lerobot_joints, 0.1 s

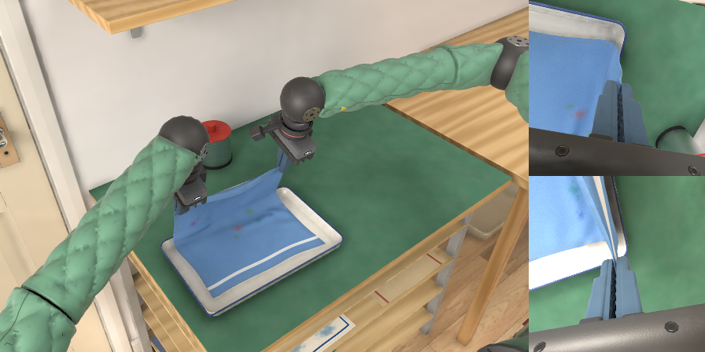R joints 93 33 -89 112 -103 88 -11, 746 -18 134, 28 0 -96, 96 -1 28, 2. L joints 82 53 -74 116 74 -92 -30, 753 237 140, 29 0 -96, 96 0 29, 2. Torso joints 530. Base. Camera 41 523 838, 63 -44 -64, -58 -82 -1
{"right_j1.pos": 93.1, "right_j2.pos": 32.7, "right_j3.pos": -89.1, "right_j4.pos": 111.6, "right_j5.pos": -103.3, "right_j6.pos": 88.0, "right_j7.pos": -10.6, "right_grip.pos": 2, "left_j1.pos": 81.7, "left_j2.pos": 53.1, "left_j3.pos": -74.4, "left_j4.pos": 116.2, "left_j5.pos": 74.1, "left_j6.pos": -92.1, "left_j7.pos": -29.5, "left_grip.pos": 2, "t1.pos": 529.9, "forward.pos": 0.0, "left.pos": 0.0, "turn_left.pos": 0.0}

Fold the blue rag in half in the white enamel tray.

{"right_j1.pos": 92.2, "right_j2.pos": 33.1, "right_j3.pos": -88.9, "right_j4.pos": 114.7, "right_j5.pos": -100.5, "right_j6.pos": 89.2, "right_j7.pos": -8.2, "right_grip.pos": 0, "left_j1.pos": 81.4, "left_j2.pos": 54.8, "left_j3.pos": -75.7, "left_j4.pos": 119.3, "left_j5.pos": 77.0, "left_j6.pos": -92.6, "left_j7.pos": -27.7, "left_grip.pos": 0, "t1.pos": 527.9, "forward.pos": 0.1, "left.pos": 0.0, "turn_left.pos": 0.0}
